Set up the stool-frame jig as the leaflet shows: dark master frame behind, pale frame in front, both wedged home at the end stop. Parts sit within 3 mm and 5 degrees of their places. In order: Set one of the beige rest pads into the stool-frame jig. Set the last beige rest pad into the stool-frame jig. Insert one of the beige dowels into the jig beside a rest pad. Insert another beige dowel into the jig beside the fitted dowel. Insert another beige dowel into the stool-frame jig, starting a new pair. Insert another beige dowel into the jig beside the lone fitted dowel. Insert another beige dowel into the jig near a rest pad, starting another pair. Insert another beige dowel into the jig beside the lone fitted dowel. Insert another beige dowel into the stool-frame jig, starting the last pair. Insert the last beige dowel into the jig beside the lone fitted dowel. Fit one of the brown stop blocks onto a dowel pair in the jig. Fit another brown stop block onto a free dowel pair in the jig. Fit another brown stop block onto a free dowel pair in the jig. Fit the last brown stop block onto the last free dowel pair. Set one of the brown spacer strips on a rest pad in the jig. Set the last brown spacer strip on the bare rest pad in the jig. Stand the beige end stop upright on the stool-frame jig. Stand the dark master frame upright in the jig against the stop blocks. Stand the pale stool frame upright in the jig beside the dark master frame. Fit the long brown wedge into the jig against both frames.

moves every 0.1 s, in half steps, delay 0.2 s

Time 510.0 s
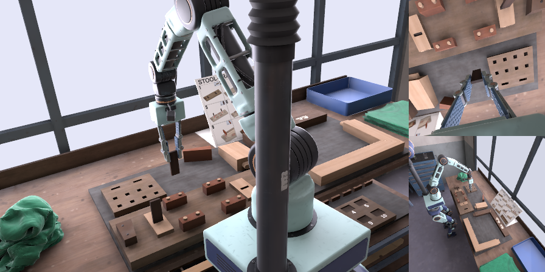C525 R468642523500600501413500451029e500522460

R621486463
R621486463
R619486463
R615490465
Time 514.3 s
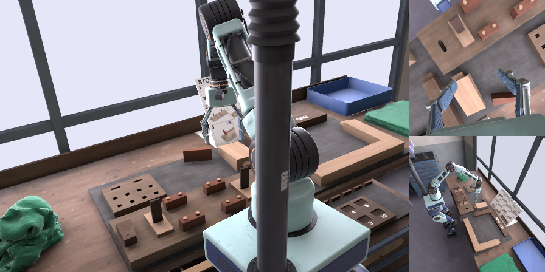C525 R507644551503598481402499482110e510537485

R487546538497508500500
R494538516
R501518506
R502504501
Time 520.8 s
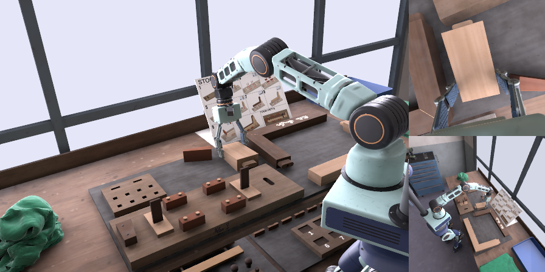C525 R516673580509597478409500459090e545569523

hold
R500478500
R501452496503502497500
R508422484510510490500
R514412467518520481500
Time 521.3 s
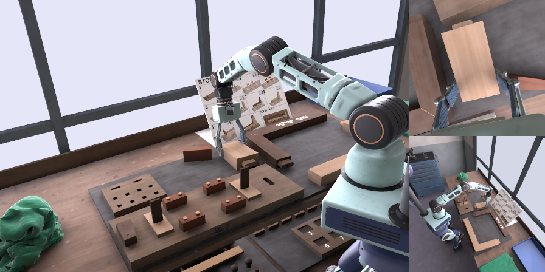C525 R516670580509597479409500459090e545568522

R522422448527530473500
R528446435535538464500
R529458430539540462500
R529460428542542462500e441478376
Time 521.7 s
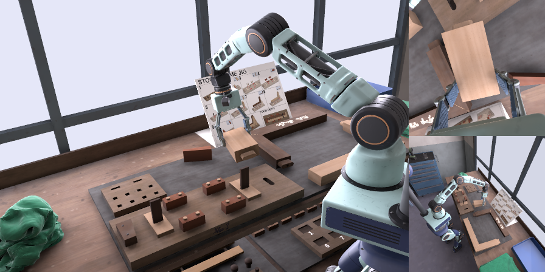C525 R519656573518598491405515473090e541550508

R530460429544540466500
R530462429548538467500
R531460427551538469500
R530462429554536472500
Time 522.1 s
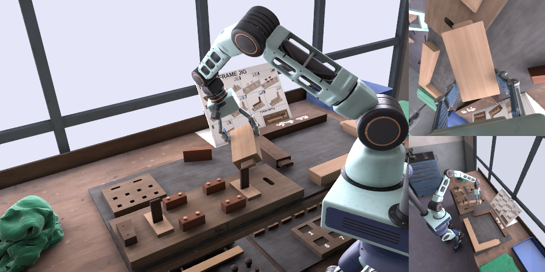C525 R526647556545588515411543517090e530542481

R531460427557534475500
R529460428559530476500
R530460426562528478500
R529462428563524480500
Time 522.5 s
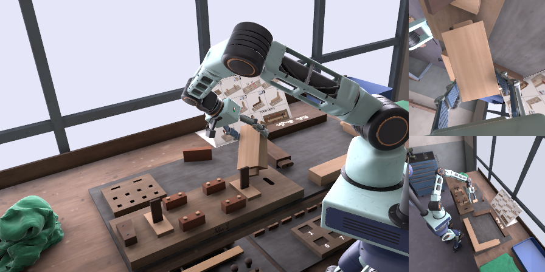C525 R533639540565568533429541557090e523546453

R527462429562520481500e494586384
R526464434560518484500e501588398
R520478447546514488500
R514496465530510491500
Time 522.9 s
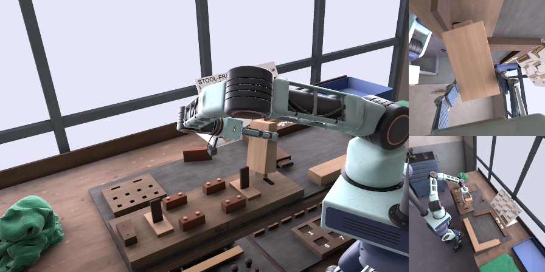C525 R538633526578544545443520579090e520561426

R509512479519506492500
R505522488511504496500
R502520494506502499500
R501514498
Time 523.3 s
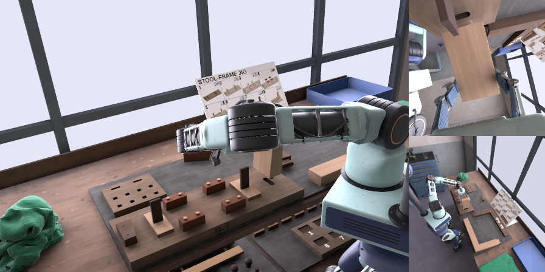C525 R542632517584525548450501587090e521574415

R501508498500500500500
hold
hold
hold
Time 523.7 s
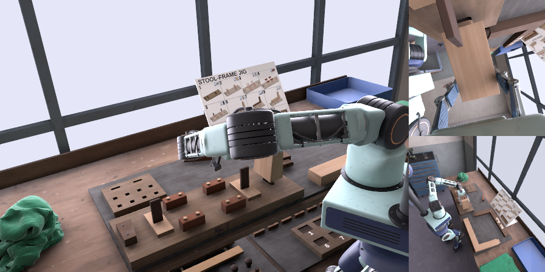C525 R542635517584524548450499587090e520578415

hold
R503500503
R505504504499500502500
R505510504
R502514501
R500518500
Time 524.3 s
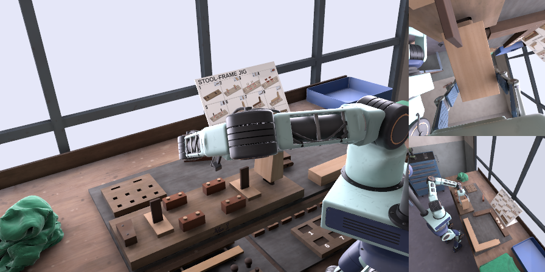C525 R543635517584525548451499587090e520578415

R498522499
R500524500
R500522500
R500514500
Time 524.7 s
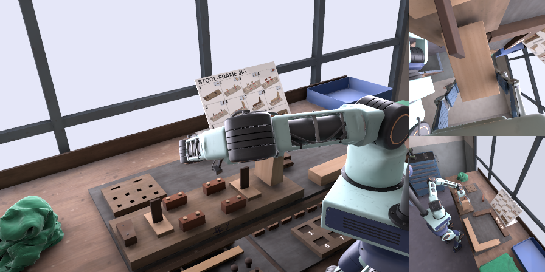C525 R543640518584525548451500587090e519580415

hold
hold
R501506498500500500516
hold
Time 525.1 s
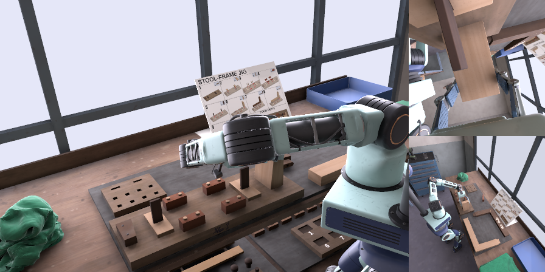C525 R543642518584524548450500587090e519582416

hold
R500500500502500501500
R500496500
R500478500
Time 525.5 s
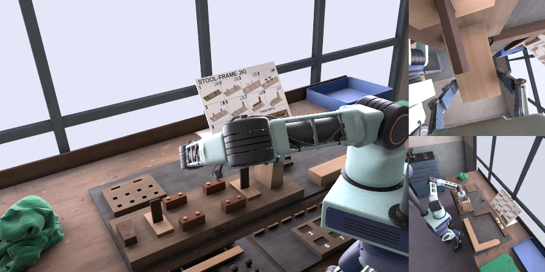C525 R543643517584524548451500587106e519583416

R500456500
R500442500
R500436500
R496434502497498500500
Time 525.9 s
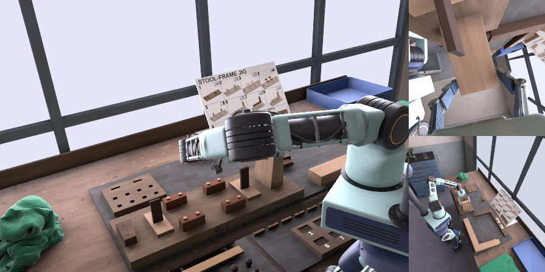C525 R543637518584525548451500587106e520579415

R493434505493494502476
R481452510483486504500
R466478516472476508500
R451504525461466512500
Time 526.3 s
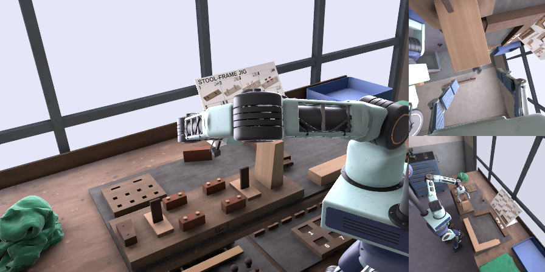C525 R542623518582528550447502585103e523569414

R442522530455458517500
R438530532451456519500
R436530530448454519500
R436530530448454519500
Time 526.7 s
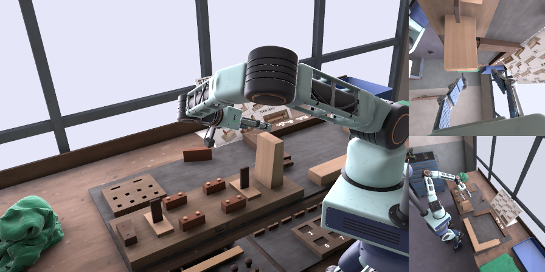C525 R531624524563552557426519564082e530551417

R437532529448454519500
R435532529447454521500
R435530529447454521500
R436528528448454522500
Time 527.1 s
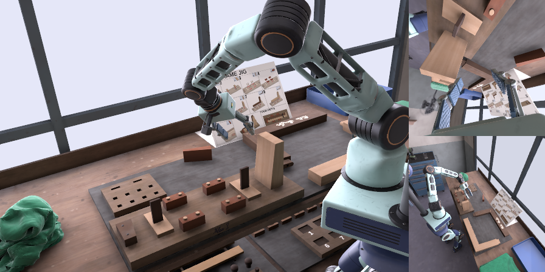C525 R519630529540577550409526532082e538532434

R436530528448454522500
R439542527449456521500
R445562522453460519500
R457586514464470515500
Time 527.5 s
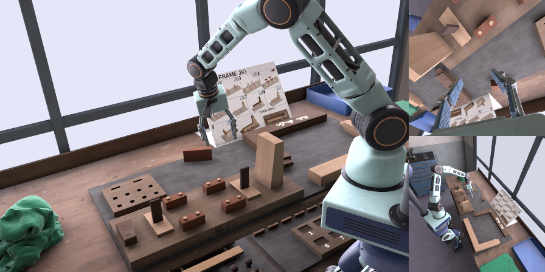C525 R503637536511597522402514485082e544523461

R475600508477482509500
R489586501488492505500
R498562499
R501530498
